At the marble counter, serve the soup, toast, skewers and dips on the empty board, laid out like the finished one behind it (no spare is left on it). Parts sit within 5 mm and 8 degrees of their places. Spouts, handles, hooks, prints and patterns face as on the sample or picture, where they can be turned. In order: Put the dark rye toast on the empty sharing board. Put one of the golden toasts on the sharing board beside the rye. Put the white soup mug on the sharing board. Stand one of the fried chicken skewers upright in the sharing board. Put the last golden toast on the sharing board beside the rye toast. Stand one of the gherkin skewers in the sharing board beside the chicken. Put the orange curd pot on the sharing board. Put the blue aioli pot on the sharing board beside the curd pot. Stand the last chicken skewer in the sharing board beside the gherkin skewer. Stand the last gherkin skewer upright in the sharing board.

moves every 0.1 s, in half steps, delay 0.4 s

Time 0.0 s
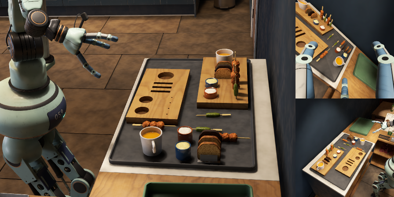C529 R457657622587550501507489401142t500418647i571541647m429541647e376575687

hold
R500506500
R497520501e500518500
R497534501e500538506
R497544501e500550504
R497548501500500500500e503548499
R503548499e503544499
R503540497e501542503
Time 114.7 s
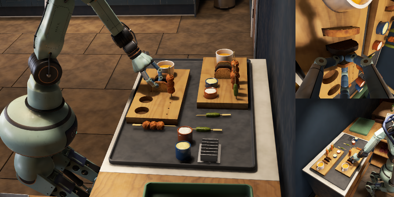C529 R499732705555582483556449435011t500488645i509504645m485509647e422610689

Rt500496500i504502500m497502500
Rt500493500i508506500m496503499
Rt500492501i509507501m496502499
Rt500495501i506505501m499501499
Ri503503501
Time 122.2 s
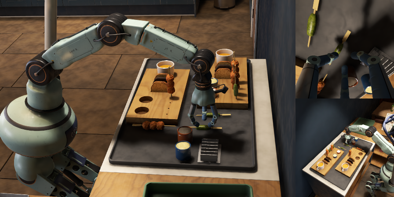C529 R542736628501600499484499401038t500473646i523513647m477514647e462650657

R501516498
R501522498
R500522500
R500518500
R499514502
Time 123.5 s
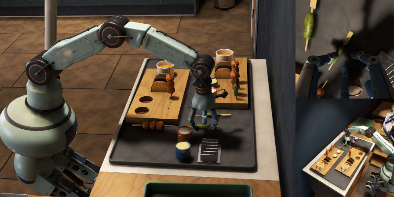C529 R543742631501600500484500401038t500473646i523513647m477514647e464652658

R511498511
Rt500500499
R500500500
hold
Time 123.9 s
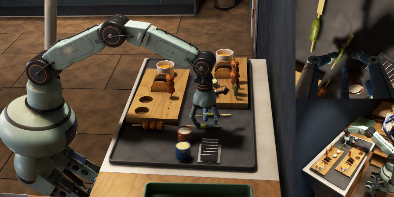C529 R545740634501600500484500401038t500473647i523513647m477514647e464652659

R500502500
R500512500500502500500
R500522500
R500526500
R500524500
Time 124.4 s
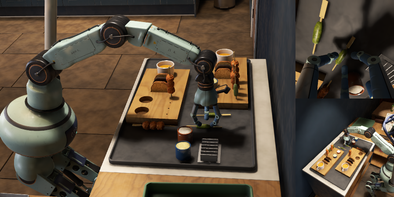C529 R545740634501600500484500401038t500473646i523513647m477514647e465653659

R500516500
hold
hold
hold
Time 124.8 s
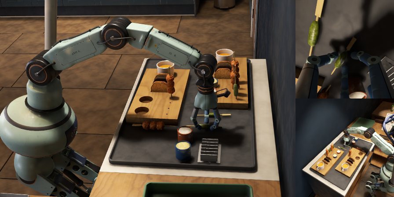C529 R545746634501600500483500401038t500473646i523513647m477514647e466655659

Rt500504500i496498500m505497500
hold
Rt500504500i496498500
Rt500504500i496497500m505497500
Rt500504500i496497500m505497500
Rt500504500i496497500m505497500
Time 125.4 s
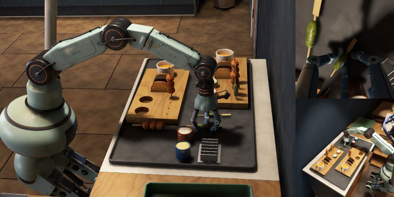C529 R545746634501600500483500401032t500476646i521512647m479512647e466655659

Rt500499501i495498500m505497500
Rt500502499i497498498m503498498
Rt500503498i496498497m503497497
Rt500507498i497497498m503497498
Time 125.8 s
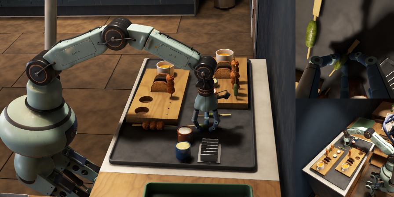C529 R545746634501600500483500401024t500479646i517510647m484510647e466655659

hold
Rt500505499i498496500
Ri498496499m502497499
hold
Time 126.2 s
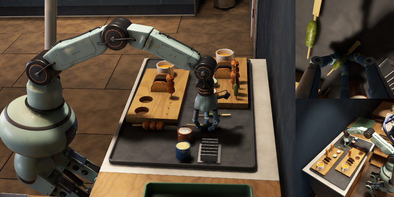C529 R545746634501600500483500401020t500479646i515509646m487508646e466655659

hold
R500476500
R499450502496498499500
R496430505484492487500t500505498i498495498m501497499
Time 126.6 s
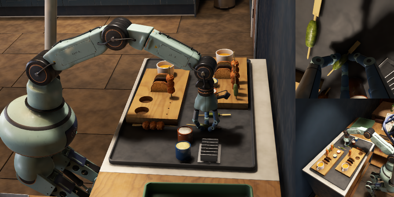C529 R545746634501600500483500401020t500480647i515509647m487509646e466655659

R491422512471486475500
R485424516468480468500
R483436515469474464500
R482446519472470463500
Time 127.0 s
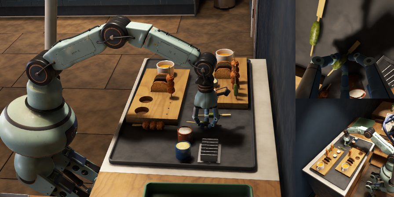C529 R545739634503600497485497401020t500480647i515509647m487509646e462647661

R476456523476468462500
R471464529483464461500
R467472534488462461500
R464482537491462462500
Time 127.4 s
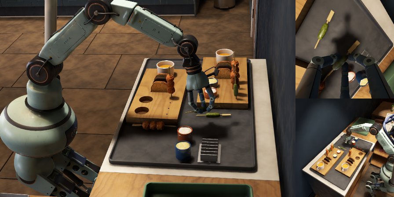C529 R543723637530593477498477403020t500479647i515509646m487508646e445625670

R462488541491460462500
R460492540492462460500
R459496544496464457500
R461500545506464459500
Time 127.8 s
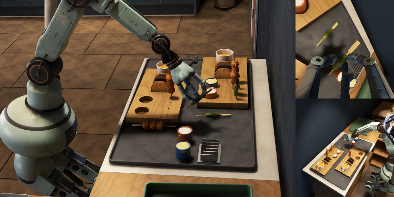C529 R537715643562576479515463408020t500479647i515509646m487508646e429614673

R461500545514462460500
R461502545523462464500
R462504545530462467500
R462506545535464471500
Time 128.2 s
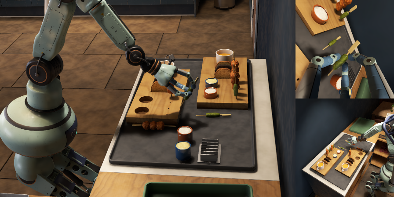C529 R529713653585552497527452416020t500479647i515509646m487508646e425612672

R463508543538466474500
R464512542540468480500
R467518540541470484500
R478526528530478490500i498497499m501496499
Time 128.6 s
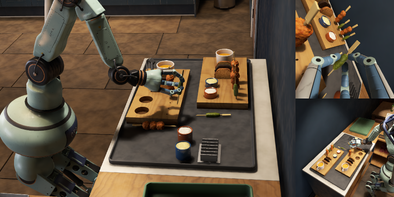C529 R520713664592527529538459417020t500479647i515508646m487508646e433618664

R491532512517488496500
R496524505507494499500
R499512502503498499500
hold
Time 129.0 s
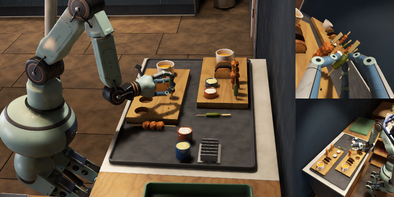C529 R511715673585503553552476418020t500479647i515508646m487508646e445630654

hold
hold
R501506498501500503500
R503514499502500505500
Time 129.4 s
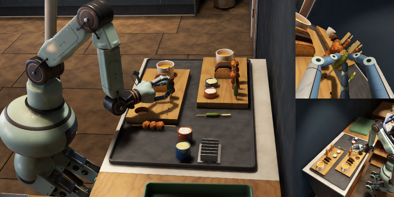C529 R510719675583499556555480419020t500479647i515509646m487508646e448634652

R503518499
R500518500
R500518500
R501518498
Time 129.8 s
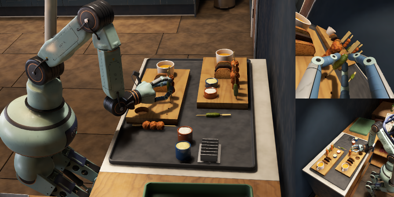C529 R511720674583500556555481419020t500479647i515509646m487508646e449635651

R501518496
R502516494
R502516494
R501514496
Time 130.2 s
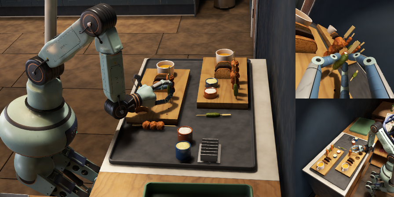C529 R511725674583500556555482419020t500479647i515509646m487508646e451638650

hold
R501502498i498495499m501498500
hold
hold
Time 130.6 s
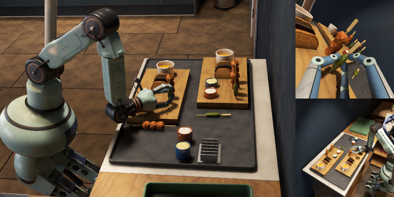C529 R511728673583500556555482419020t500479647i515509647m487507646e453642648

R500502500t500504498i499496498m501499499
Rt500501499i500499499m500500499
Rt500499500i501501500m499501500
Rt500497500i503502500m497502500
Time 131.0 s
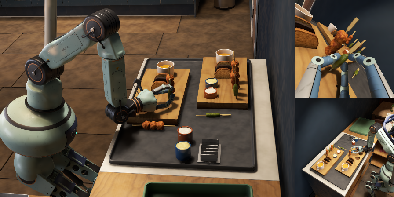C529 R511728673583500556555482419020t500479647i515509647m487507647e453642648

Rt500495500i504502500m495502500
Rt500490500i510505500m489506500
Rt500494500i508504500
Rt500498499
Ri502501500
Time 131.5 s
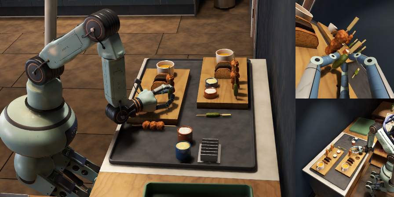C529 R511728673583500556555482419026t500476647i517511647m485509646e453642648

hold
hold
hold
R482496486t500488500i511506500m489506500
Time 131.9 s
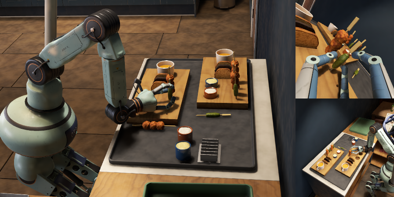C529 R511728673583500556555482419042t500471646i525515647m475514647e453642648

R464494471497502501500t500486500i512507500m488507500
R470492462483514506500i511506500
R488492461465526512500
R498494462455528514500
R504494463455526516500
R509496462454526518500
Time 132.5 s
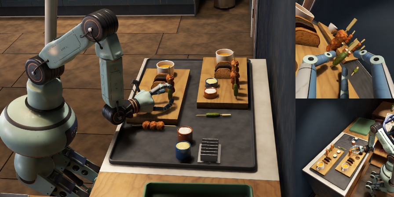C529 R507728669584503554554480418062t500460646i534520647m466519647e449638646

R509496462451524519500
R510496463452522522500
R513494462455524527500
R516494459459526531500
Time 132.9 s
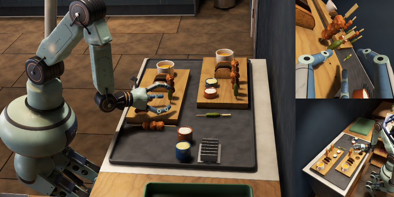C529 R507727659592526531539458418069t500457646i537522647m463521647e438624656

R520496456466526536500
R522496451478526543500
R525494448492528546500
R527494448505530547500
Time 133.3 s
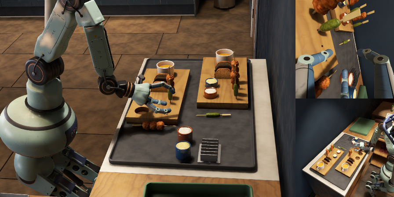C529 R510726650588548501535437430069t500457646i537522647m463521647e428614668

R528494447516530547500
R528496440521530545500
R528498431522530541500
R528502429529526535500
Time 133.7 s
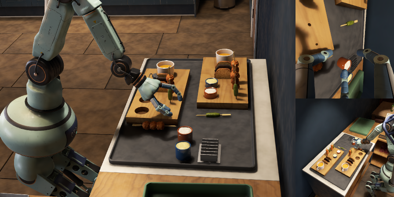C529 R515726637563575477541444428070t500457646i537522647m463521647e424612672

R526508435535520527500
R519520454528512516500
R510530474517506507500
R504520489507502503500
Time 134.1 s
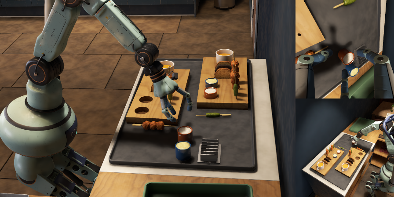C529 R520725625535592481539467414070t500457646i537522647m463521647e435619665

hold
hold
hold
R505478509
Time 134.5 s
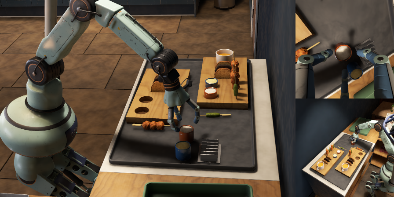C529 R523730617523597496534488407070t500457646i537522647m463521647e443627657

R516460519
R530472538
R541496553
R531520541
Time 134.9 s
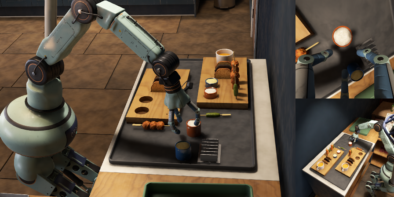C529 R523730617523597496534488407070t500457646i537522647m463521647e442626657

R514536519
R503528503
hold
hold
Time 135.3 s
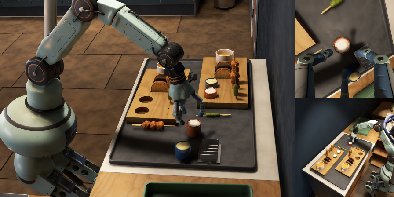C529 R531727626523597496534488407070t500457646i537522647m463521647e445627660

hold
R503508503
R509518506
R509526506
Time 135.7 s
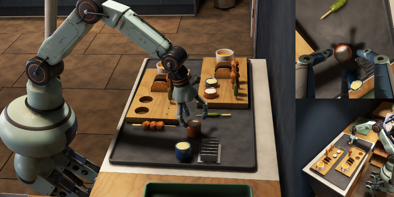C529 R531730626523597496534488407070t500457646i537522647m463521647e446629660

R503528503
R499528502
R500524500
R502514501
